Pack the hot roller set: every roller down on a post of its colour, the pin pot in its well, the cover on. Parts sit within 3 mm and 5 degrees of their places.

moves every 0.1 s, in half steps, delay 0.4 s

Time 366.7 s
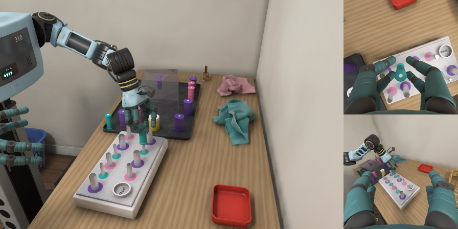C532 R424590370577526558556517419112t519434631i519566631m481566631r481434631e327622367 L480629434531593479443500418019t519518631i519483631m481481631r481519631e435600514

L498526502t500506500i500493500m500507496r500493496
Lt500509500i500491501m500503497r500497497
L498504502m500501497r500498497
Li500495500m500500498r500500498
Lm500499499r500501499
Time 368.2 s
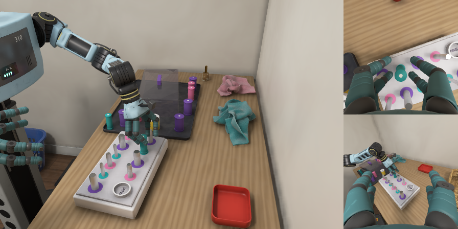C532 R424590370577526558556517419112t519434631i519566631m481566631r481434631e327622367 L480639434531593479443500418037t519527631i519473631m481474631r481526631e433604515

L499448524500498498500
L501450542499496496500t500506500i500494500m500494500r500506500
L505466574498490496500t500510500i500490500m500490500r500511500
L507482602495486495500
L510502626495482491500r500506500
L510520642495478489500e473534624
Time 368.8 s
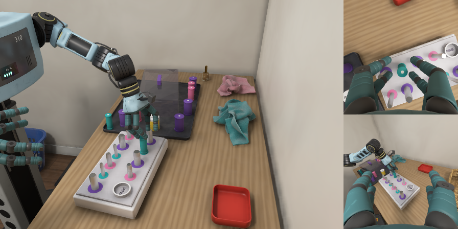C532 R424590370577526558556517419112t519434631i519566631m481566631r481434631e327622367 L480632437532592479444500417039t519528631i519472631m481473631r481527631e434603517

L511532646495476489500e462534628
L511540646495476489500e452526627
L509542636496480488500e448516617
L507544622497484490500
L506542596497488494500
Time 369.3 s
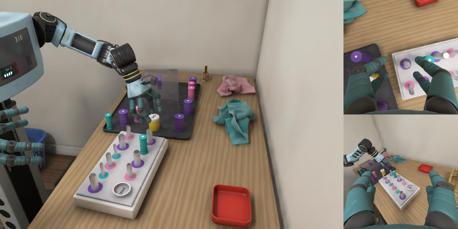C532 R424590371577526558556517419112t519434631i519566631m481566631r481434631e327622367 L482632462540589480455500411056t519536631i519464631m481464631r481536631e431608540

L503542570499492496500
L503534540
L500526518
L499516506
L498510502
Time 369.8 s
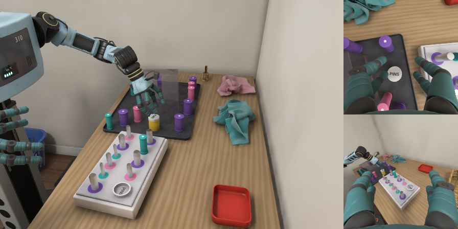C532 R424590371577526558556517419112t519434631i519566631m481566631r481434631e327622367 L484641486548586482466499406056t519536631i519464631m481464631r481536631e421610561

hold
hold
hold
hold
hold
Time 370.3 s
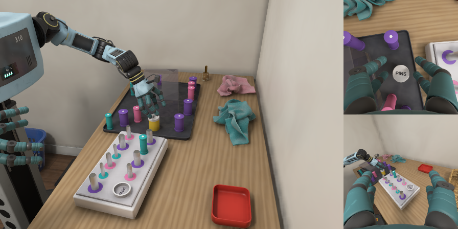C532 R424590371577526558556517419112t519434631i519566631m481566631r481434631e327622367 L485645488549586483466500406056t519536631i519464631m481464631r481536631e419610563

L498500500
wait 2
L498512500
L498524500
L498534500
L498534502i500501500m500501500r500499500
L498528500t500494499i500509499m500509499r500491499
L498518500t500497500i500503500m500502500r500498500
Lt500492499i500512498m500512498r500488498
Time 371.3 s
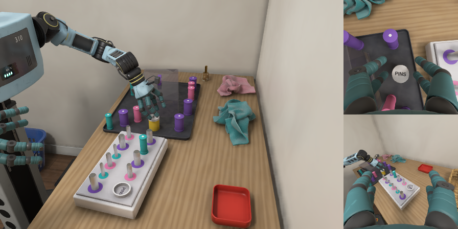C532 R424590371577526558556517419112t519434631i519566631m481566631r481434631e327622367 L485648488549586483466500406056t519536631i519464631m481464631r481536631e418611562

Lt500501500i500498500m500498500r500502500
hold
Lt500500501i500499501m500500501r500501501
Lt500492499i500511499m500511499r500489499
L498500502t500482496i500526493m500527493r500474493
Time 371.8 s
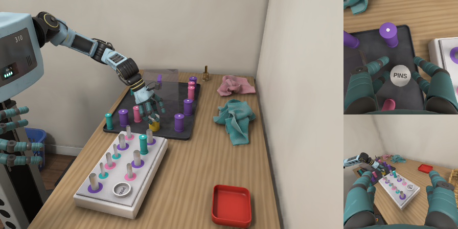C532 R424590371577526558556517419112t519434631i519566631m481566631r481434631e327622367 L485653488549586483466500406043t519531631i519471630m481471630r481529630e418612562

Lt500496499i500505499m500506499r500494499
Lt500504501i500493502m500499500r500500501
Lm500499500
Lm500501500r500499500
Lr500498500
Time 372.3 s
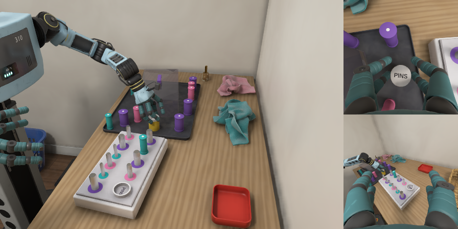C532 R424590371577526558556517419112t519434631i519566631m481566631r481434631e327622367 L485653488549586483466500406021t519521629i519483628m481472631r481528631e418612562

hold
Lm500502500r500497500
hold
Lr500497499
Lm500503500r500497499
